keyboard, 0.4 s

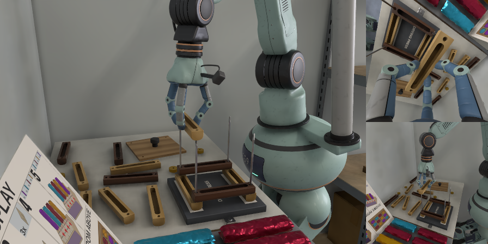R 4 229 720, -6 100 -3, -96 -7 -26, 33, tips 0 -25 146, 21 13 147, -21 13 146. Base. Camera 444, 0 31 95, 100 0 0

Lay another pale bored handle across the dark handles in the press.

> f20 x14
